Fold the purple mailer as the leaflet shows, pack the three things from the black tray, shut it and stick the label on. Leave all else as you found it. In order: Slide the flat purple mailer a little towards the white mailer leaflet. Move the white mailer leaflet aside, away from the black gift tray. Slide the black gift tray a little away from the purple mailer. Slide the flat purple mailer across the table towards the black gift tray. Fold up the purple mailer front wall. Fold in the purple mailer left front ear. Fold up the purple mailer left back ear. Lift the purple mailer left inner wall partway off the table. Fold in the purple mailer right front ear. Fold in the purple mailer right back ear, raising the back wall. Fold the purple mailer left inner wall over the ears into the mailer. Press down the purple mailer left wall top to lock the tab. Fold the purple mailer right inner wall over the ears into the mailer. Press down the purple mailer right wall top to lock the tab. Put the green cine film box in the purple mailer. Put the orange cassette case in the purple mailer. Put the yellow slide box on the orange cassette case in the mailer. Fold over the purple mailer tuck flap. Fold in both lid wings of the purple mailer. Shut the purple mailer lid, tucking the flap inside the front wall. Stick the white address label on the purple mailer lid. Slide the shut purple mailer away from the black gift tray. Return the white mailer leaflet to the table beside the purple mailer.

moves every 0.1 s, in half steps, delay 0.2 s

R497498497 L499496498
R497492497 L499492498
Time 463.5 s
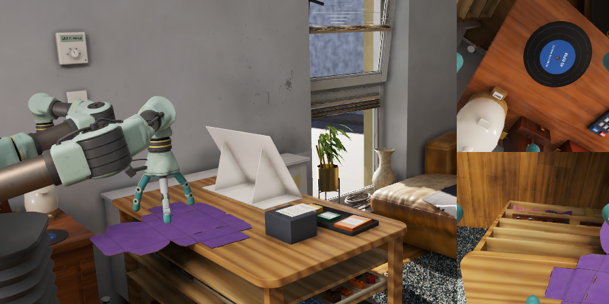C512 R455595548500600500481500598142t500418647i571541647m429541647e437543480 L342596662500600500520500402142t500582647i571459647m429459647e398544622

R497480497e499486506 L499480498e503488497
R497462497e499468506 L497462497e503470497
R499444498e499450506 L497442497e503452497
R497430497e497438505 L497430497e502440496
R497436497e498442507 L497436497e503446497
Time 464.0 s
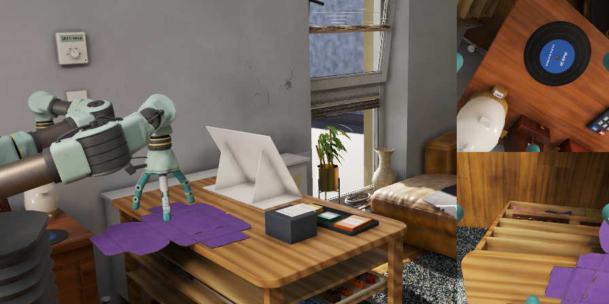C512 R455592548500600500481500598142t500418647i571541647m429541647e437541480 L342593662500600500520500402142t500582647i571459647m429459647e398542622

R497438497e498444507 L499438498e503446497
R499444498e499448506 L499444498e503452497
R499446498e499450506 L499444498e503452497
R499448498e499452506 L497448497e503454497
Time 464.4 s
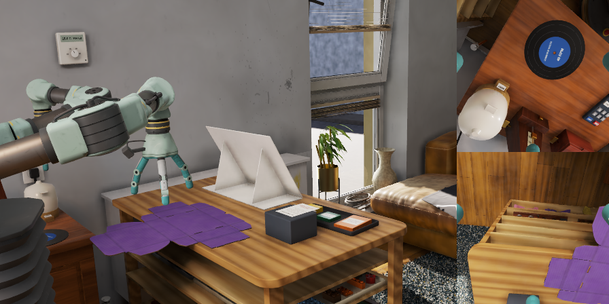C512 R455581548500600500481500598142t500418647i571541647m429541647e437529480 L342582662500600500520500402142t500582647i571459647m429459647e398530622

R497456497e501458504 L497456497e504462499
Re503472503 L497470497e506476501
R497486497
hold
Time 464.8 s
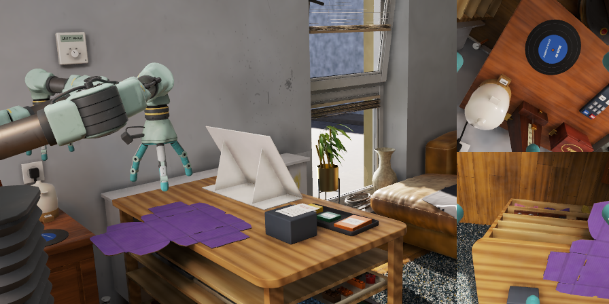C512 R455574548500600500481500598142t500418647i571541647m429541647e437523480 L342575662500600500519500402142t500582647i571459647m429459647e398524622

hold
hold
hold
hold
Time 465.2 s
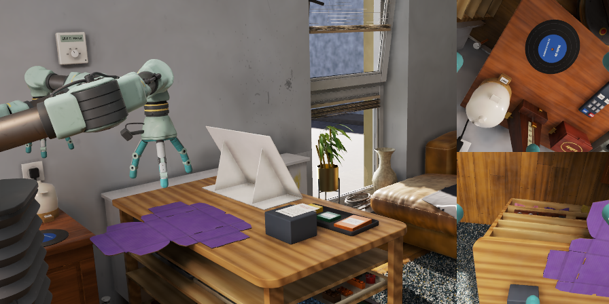C512 R455573548500600500481500598142t500418647i571541647m429541647e437521480 L342573662500600500520500402142t500582647i571459647m429459647e398522622

hold
L497496497501502502500
L496494498503504503500
L490492498502506506500
L486490499502506509500e507524499
L483488498502508512500e507528499
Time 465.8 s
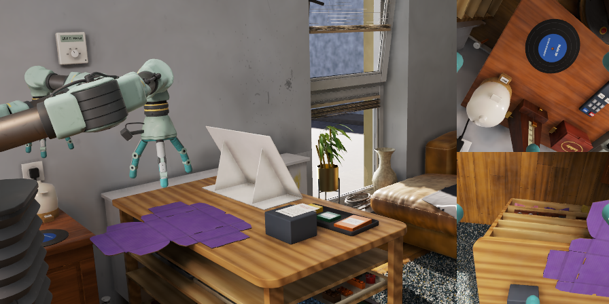C512 R455573548500600500481500598142t500418647i571541647m429541647e437521480 L342573662499600500519500402142t500582647i571459647m429459647e398522622

L482486500503510513500e507532499
L480484501503514516500e509534498
L479480499503516519500e509538498
L476478499504518523500e510546497
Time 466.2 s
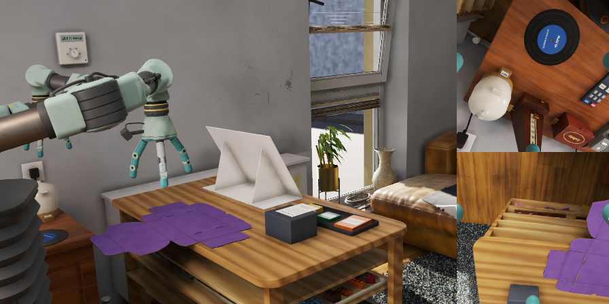C512 R455573548500600500481500598142t500418647i571541647m429541647e437521480 L339572662493600502514503401142t500582647i571459647m429459647e399526622

L475474498503520526500e509552498
L473472499502524527500e510556497
L476468499501526530500e506562501
L476466499501528533500e506566498
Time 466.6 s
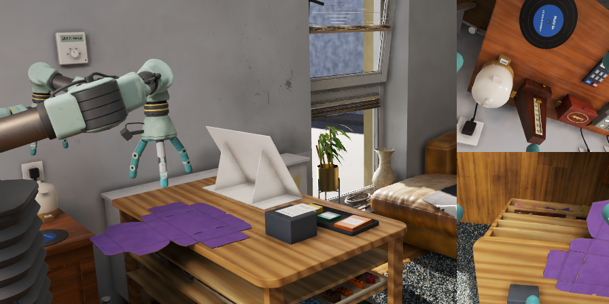C512 R455573548500600500481500598142t500418647i571541647m429541647e437521480 L335569662480598505503506400142t500582647i571459647m429459647e400533622

L477462498499528537500e503572497
L480460498498532538500e502578496
L486454496496532542500e499580496
L492452496493536545500e496578493
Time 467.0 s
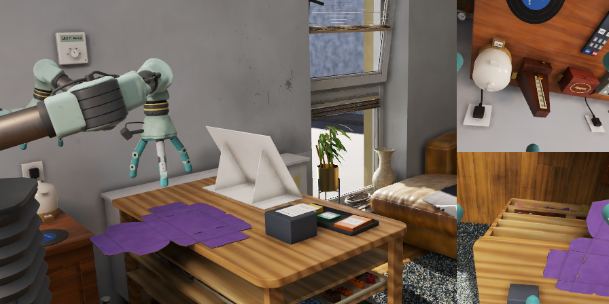C512 R455573548500600500481500598142t500418647i571541647m429541647e437521480 L331563663464593510486505401142t500582647i571459647m429459647e401544622

L495454494490536547500e494586492
L502450493488538551500e488586492
L509452492485538554500e484592490
L518452493482540557500e480594488
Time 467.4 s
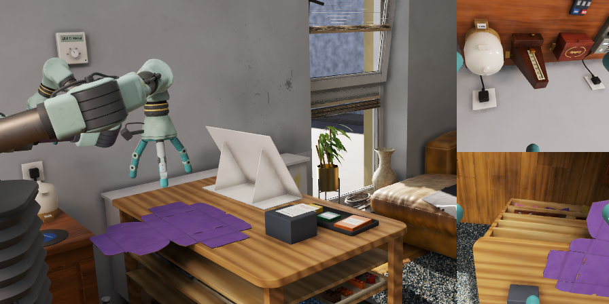C512 R455572548500600500481500598142t500418647i571541647m429541647e437521480 L329556663444581515467495406142t500582647i571459647m429459647e400557621

L525454490479540559500e473600486
L532458489477540563500e466600487
L541462487474540566500e460604483
L550470485469538570500e455604480
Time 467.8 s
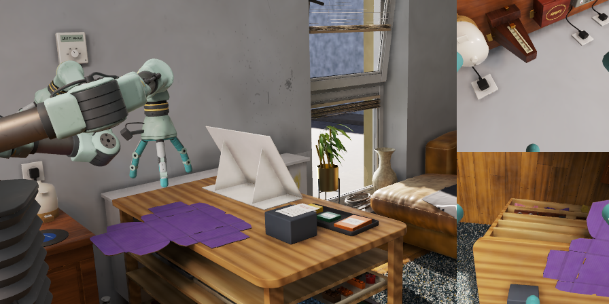C512 R455573548500600500481500598142t500418647i571541647m429541647e437521480 L332548662425562523452472417142t500582647i571459647m429459647e396573619

L557476481466538572500e448604478
L565486478462536576500e440604477
L570496475459534578500e431602476
L575508472457532583500e423600473
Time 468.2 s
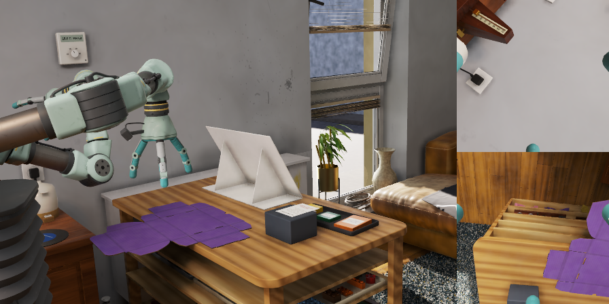C512 R455573548500600500481500598142t500418647i571541647m429541647e437521480 L340542660412534533452441435142t500582647i571459647m429459647e388589616

L578520466455528584500e415596472
L580534462453526588500e406592468
L579550458452522592500e399588469
L575564453450520596500e391582466
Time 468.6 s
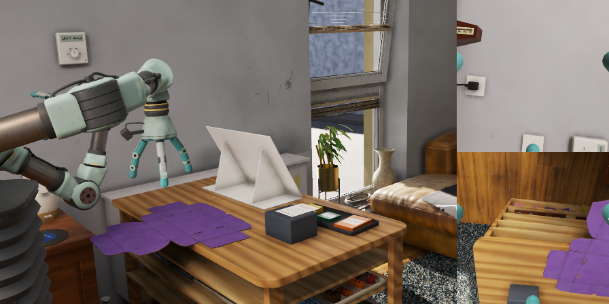C512 R455572548500600500481500598142t500418647i571541647m429541647e437521480 L352543656411502545478411460142t500582647i571459647m429459647e374606612

L570578447450516599500e384576464
L564590442449512602500e377566464
L556600436452508608500e371556464
L548604426455502615500e363546466
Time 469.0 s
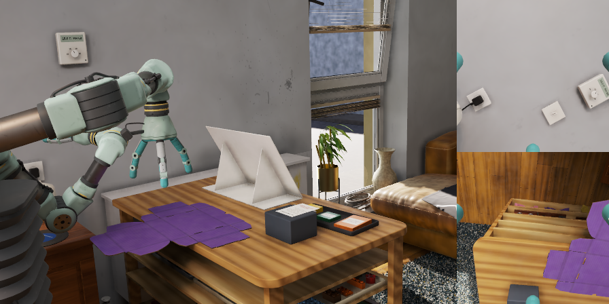C512 R455573548500600500481500598142t500418647i571541647m429541647e437521480 L364551650422474557520403483142t500582647i571459647m429459647e361616608

L545600413464498629500e356532471
L553584391483490649500e352516485
L569560373509486659500e363498504
L582536364538486650500
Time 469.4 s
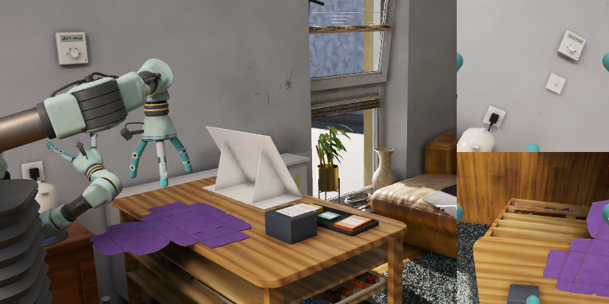C512 R455572548500600500481500598142t500418647i571541647m429541647e437521480 L375569638455445570581441505142t500582647i571459647m429459647e332625602

L591520362560490629500
L594516363575498606500e446466550
L593522361587506589500e464464553
L585530362592512574500e475462557
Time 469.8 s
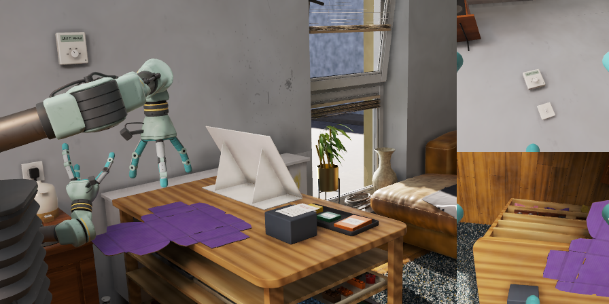C512 R455572548500600500481500598142t500418647i571541647m429541647e437521480 L389575616510417554598517509142t500582647i571459647m429459647e316622607

L578544362599518563500e484458562
L568560369603522555500e492454566
L561580382607526551500e498450569
L557600403609528550500e506444573
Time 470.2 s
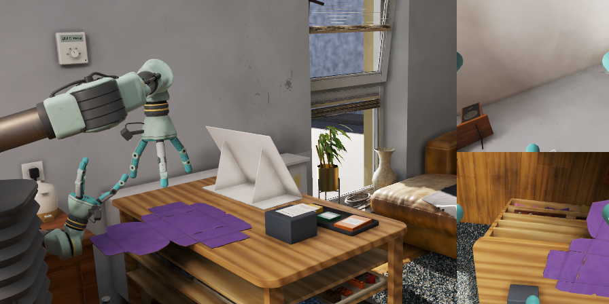C512 R455573548500600500481500598142t500418647i571541647m429541647e437521480 L404580592548413508585549521142t500582647i571459647m429459647e312616615

L555618431613526549500e513440575
L557630466616520546500e523434577
L559626503620512538500e533430577
L558604530617506525500e541430575
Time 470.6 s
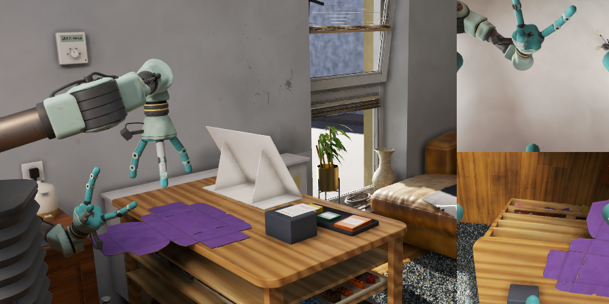C512 R455572548500600500481500598142t500418647i571541647m429541647e437521480 L413598574566441453575552541142t500582647i571459647m429459647e313607626

L552568535607506507500e549432569
L539528519596514488500e557436559
L522494492585526471500e562440550
L501472463578540459500e564444543
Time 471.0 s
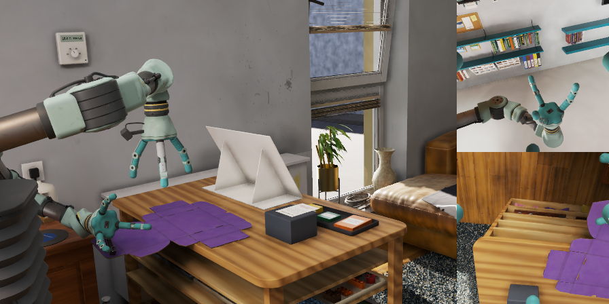C512 R455573548500600500481500598142t500418647i571541647m429541647e437521480 L422616577568489427573527563142t500582647i571459647m429459647e320596637

L479466440570554453500e566448536
L459468432566562451500e565450532
L448476437563566451500
L442486452563566453500
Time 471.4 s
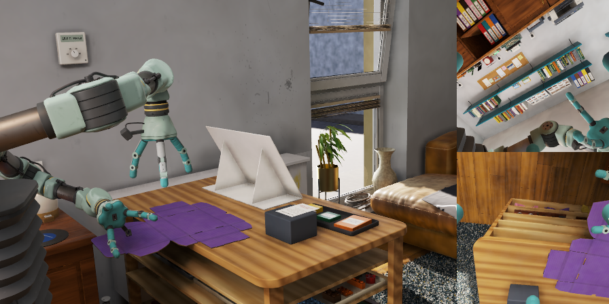C512 R455573548500600500481500598142t500418647i571541647m429541647e437521480 L423614572553508416585489552142t500582647i571459647m429459647e327590642

L439496467561564457500
L442506486561562460500
L444514502562558462500e539448519
L449522516560556463500e537444519
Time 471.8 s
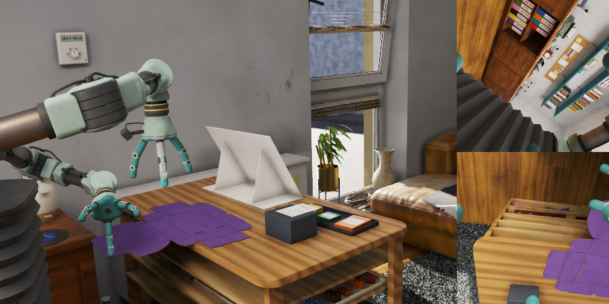C512 R455573548500600500481500598142t500418647i571541647m429541647e437521480 L413612563525529408588454510142t500582647i571459647m429459647e336581647

L452526530560552466500
L456528541558550470500
L461528548556546474500
L467526554555544475500e516460510
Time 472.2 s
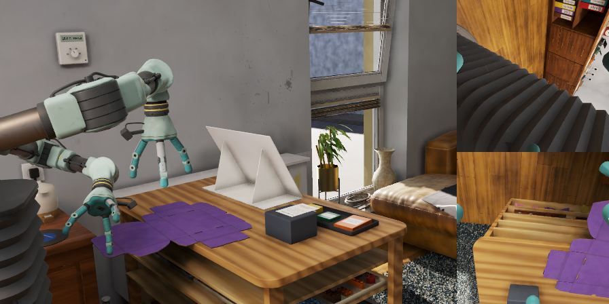C512 R455573548500600500481500598142t500418647i571541647m429541647e437521480 L404616565506556417572441465142t500582647i571459647m429459647e341572650

L470524558552542478500e513462510
L474520563550538479500e512460508
L477518563547536482500e509462508
L483512564546532483500
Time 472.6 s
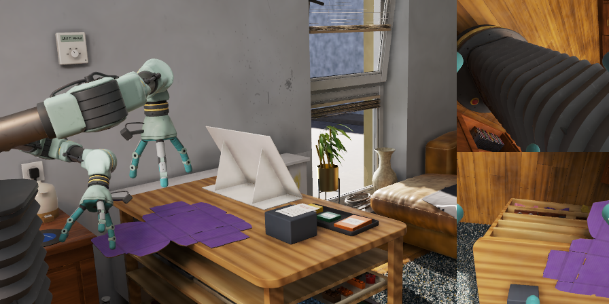C512 R455572548500600500481500598142t500418647i571541647m429541647e437521480 L398622574497578438551447432142t500582647i571459647m429459647e343566652

L484508562543530486500
L487506560539528488500
L488502557538524489500
L491500555534522490500e503478503
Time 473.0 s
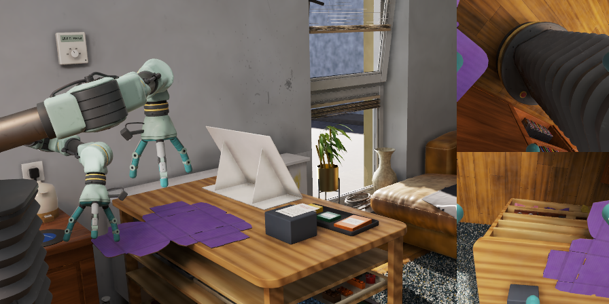C512 R455572548500600500481500598142t500418647i571541647m429541647e437521480 L395625587496593463529465411142t500582647i571459647m429459647e344559653

L494498549531520490500e503478503
L496496545528518493500e503480503
L495494541526516494500e503482503
L494492536523514494500
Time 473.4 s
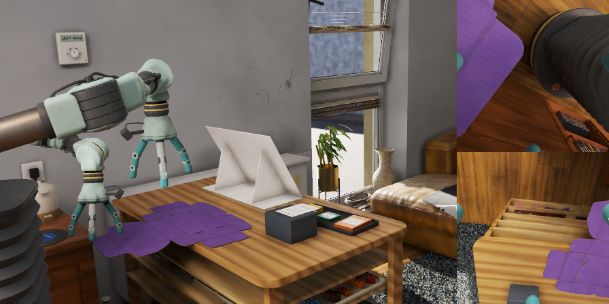C512 R455573548500600500481500598142t500418647i571541647m429541647e437521480 L394626597498598481516482403142t500582647i571459647m429459647e343556654

L496492532521510493500
L496492527519510495500
L498492523515508496500
L500492518513506497500
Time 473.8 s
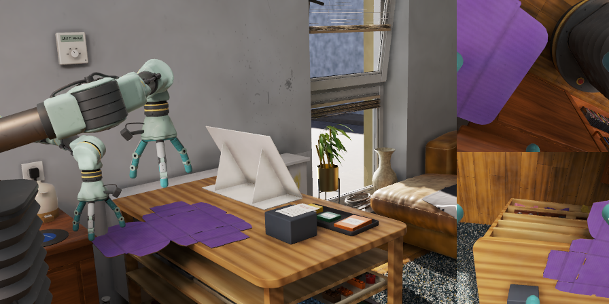C512 R455573548500600500481500598142t500418647i571541647m429541647e437521480 L394626603501600493508492401142t500582647i571459647m429459647e343554654

L499494514509504498500
L499496508507504499500
L498496504504502499500
hold
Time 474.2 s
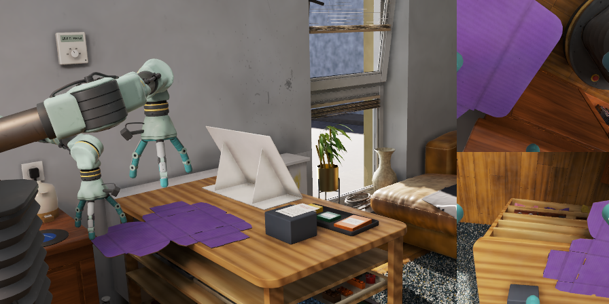C512 R455572548500600500481500598142t500418647i571541647m429541647e437521480 L394625607503600500504500400142t500582647i571459647m429459647e342553655

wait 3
L497496497
L496494495
hold
hold
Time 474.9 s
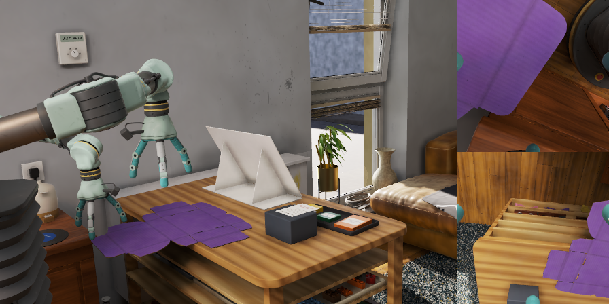C512 R455572548500600500481500598142t500418647i571541647m429541647e437521480 L394625608503600502504502400142t500582647i571459647m429459647e342553655

hold
R486498455502502496500 L481506490500474503500
R473498411502504493500 L465514482498446507500
R462496373502504490500 L451522476498424510500
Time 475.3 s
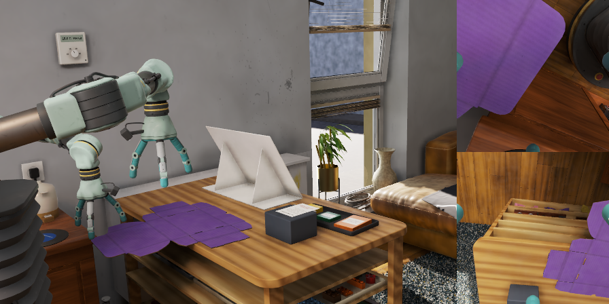C512 R455573548500600500481500598142t500418647i571541647m429541647e437521479 L393624607503600502504502400142t500582647i571459647m429459647e342553655

R459496360502504490500 L449522472498416510500
R456496360502504490500 L451524473498414510500
R458498361502504490500 L454526476498414510500
R457498364502504490500 L458526478496414511500
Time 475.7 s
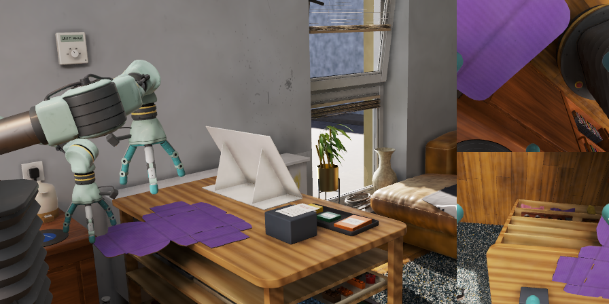C512 R450572532505600501482500598142t500418647i571541647m429541647e440521462 L387627604498600501537501407142t500582647i571459647m429459647e341555654

R459498363502504490500 L461528478498418510500
R458498361502506490500 L472540482498434510500
R458498361502506490500 L483556488499454506500e508522494
R458498361502506490500 L502562499500474503500e512526493
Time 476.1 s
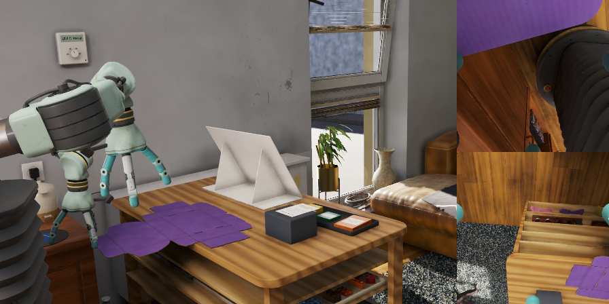C512 R443572507512599503485499599142t500418647i571541647m429541647e436522433 L379633600493600496579504439142t500582647i571459647m429459647e339559654

R460496364502504490500 L514558507e515524493
R464498374501504492500 L528538518
R468498392501504492500 L539520528500496500500
R477498428 L549506534500496500500
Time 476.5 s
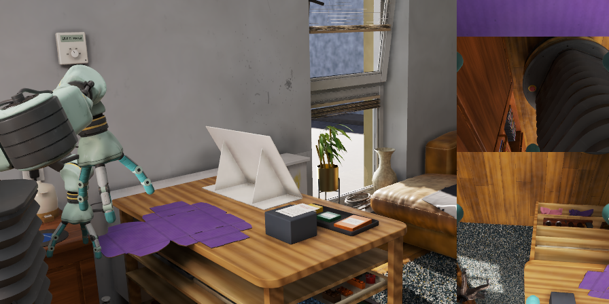C512 R437572485518598504488498599142t500418647i571541647m429541647e427524411 L380642600491599495587505452142t500582647i571459647m429459647e340562653

L559500537500494500500
L565498535500494500500
L564496527500494500500
L540494514
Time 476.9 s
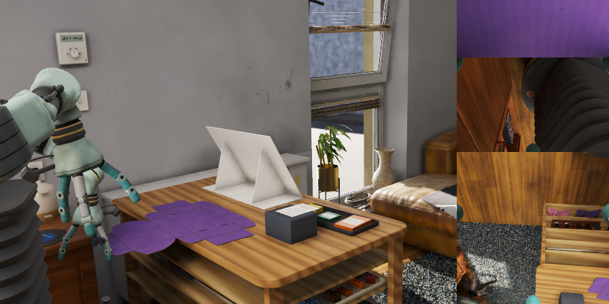C512 R433572474521598504489498599142t500418647i571541647m429541647e421525402 L388644605491599494589505454142t500582647i571459647m429459647e344563653

L514484499502496499500
L490452488
L479416481
L486390480502492499500
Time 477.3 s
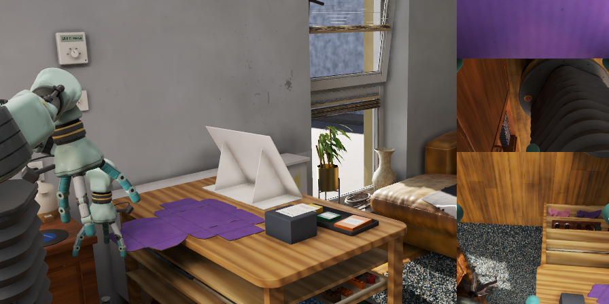C512 R434572474521598504490498599142t500418647i571541647m429541647e421525402 L394643608491599494590506456142t500582647i571459647m429459647e346563652

L501382476502480499500
L524390467504462499500
L541400458507444499500
L553408448509434498500
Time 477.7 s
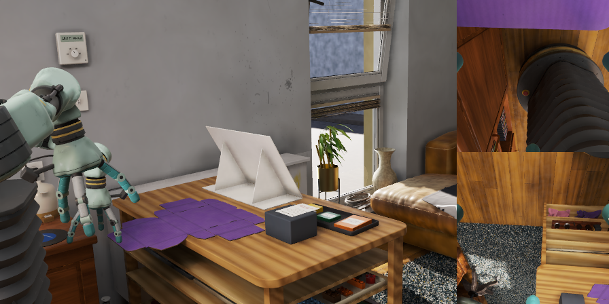C512 R433572474521598504489498599142t500418647i571541647m429541647e421525402 L393627604493600495592505462142t500582647i571459647m429459647e346557653

L558412447509428498500
L559412446510428497500
L559412446510426497500
L559412446510426497500
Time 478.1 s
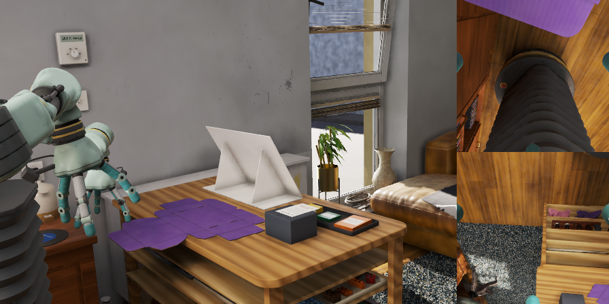C512 R434572474521598504489498599142t500418647i571541647m429541647e421525402 L401612597495600497600505498142t500582647i571459647m429459647e359556650

L559412446510426497500
L559414446509426498500
L559412446510426497500
L559414446510426497500e594444441
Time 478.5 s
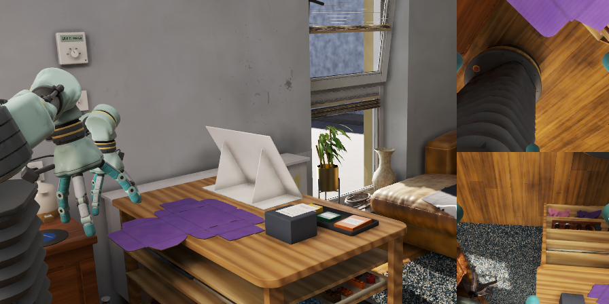C512 R434572474521598504489498599142t500418647i571541647m429541647e421525402 L411598588497600501592502538142t500582647i571459647m429459647e376552643

L556416448510430497500e582434445
Re501502502 L541438461506448498500e556442458
L523462478504470499500e532460473
Le512484490
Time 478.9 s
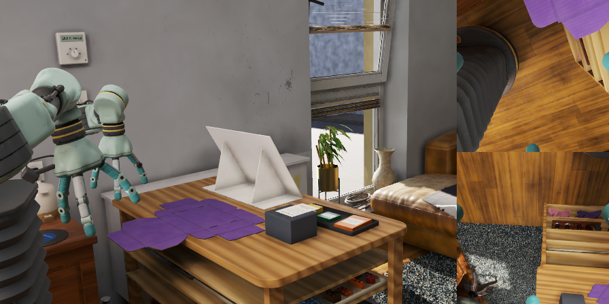C512 R434572474521598504489498599142t500418647i571541647m429541647e421525402 L420586581497600505573498569142t500582647i571459647m429459647e387545636

hold
hold
R497498500
hold
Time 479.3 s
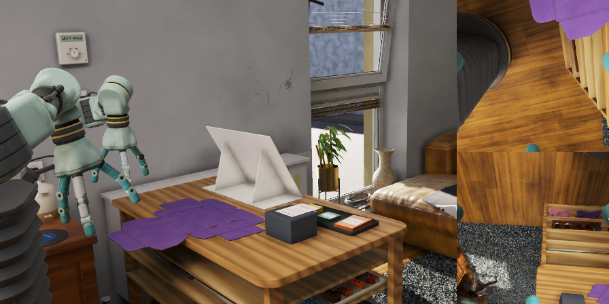C512 R434572474521598504489498599142t500418647i571541647m429541647e421525402 L423582578497600507563497578142t500582647i571459647m429459647e390540633

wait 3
R496496501
L497498503
hold
R497496500
L497498500
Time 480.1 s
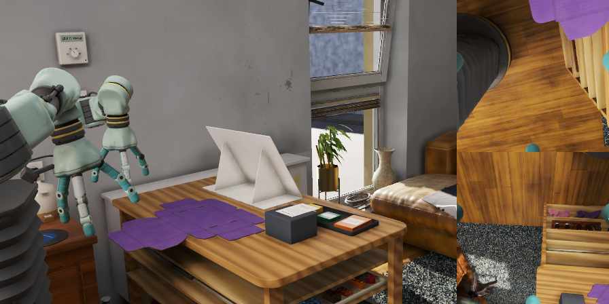C512 R433572474521598504489498599142t500418647i571541647m429541647e421525402 L423582578497600507563497577142t500582647i571459647m429459647e390540633

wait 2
B502499501
B506495504
B513489509
B521483515
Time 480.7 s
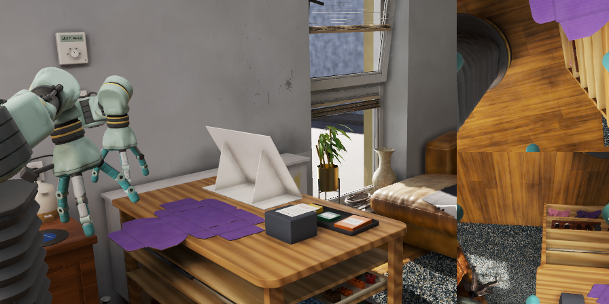C512 R434572474521598504489498599142t500418647i571541647m429541647e422525402 L423582579497600507563497578142t500582647i571459647m429459647e391540633

B529478520
B536473524
B541468528
B546464531
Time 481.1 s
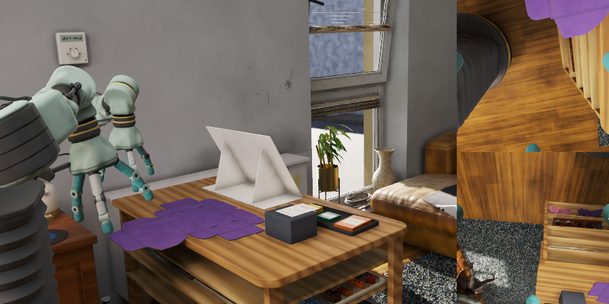C512 R446572473521598505485498599142t500418647i571541647m429541647e441525401 L431582577497600507559497580142t500582647i571459647m429459647e397540630

B550462534
B554460537
B557458539
B558456539
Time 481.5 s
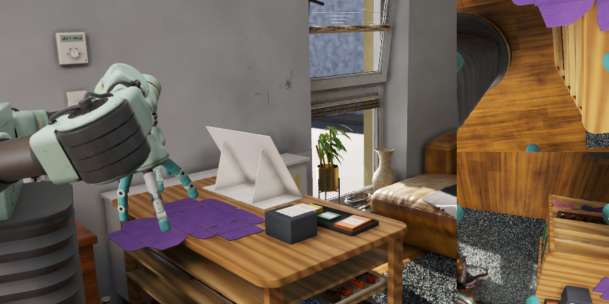C512 R468572473520598507477498597142t500418647i571541647m429541647e465525401 L444582576496600506553497585142t500582647i571459647m429459647e405540626

B558456539
B558456539
B556458538
B553460537
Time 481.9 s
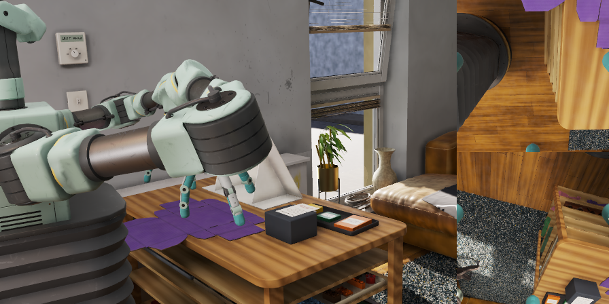C512 R499572476519598509466498594142t500418647i571541647m429541647e503525404 L464582576495600506543497590142t500582647i571459647m429459647e418540621

B550463534
B545465531
B540469527
B533474523
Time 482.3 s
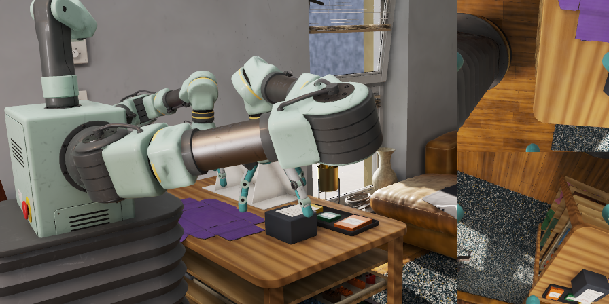C512 R530572484518598511455498589142t500418647i571541647m429541647e546525413 L483582578495600505532497595142t500582647i571459647m429459647e434540618

B527479518
B520485514
B513490509
hold
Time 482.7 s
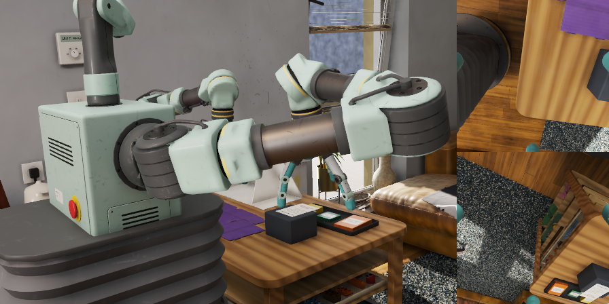C512 R546572489517598512450498586142t500418647i571541647m429541647e565525419 L494582580494600505526497597142t500582647i571459647m429459647e441540617

B501497504
B499494509
B500489517
B500484523
